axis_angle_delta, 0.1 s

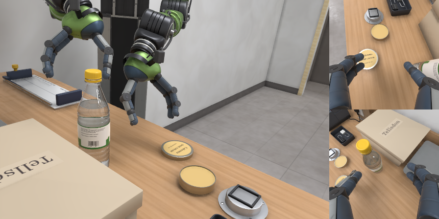R 678 -68 196, 64 -1 -77, 1 -100 2, 101, tips 0 -60 146, 12 58 147, -12 58 147. L 681 101 102, 52 27 -81, 47 -88 1, 89, tips 0 54 146, 12 -52 146, -12 -52 146. Camera 1259 49 359, -92 12 -38, 9 99 8

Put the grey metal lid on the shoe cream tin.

right position: -0.5 3.9 -5.5; rotation: -0.23 -0.91 0.35 16.1; gripper: 10.2; thumb: 0.0 0.0 0.0; index: 0.0 0.0 0.0; middle: 0.0 0.0 0.0
left position: 0.3 2.9 -0.6; rotation: -0.31 0.50 0.81 19.5; gripper: 8.9; index: 0.0 0.0 0.0; middle: 0.0 0.0 0.0
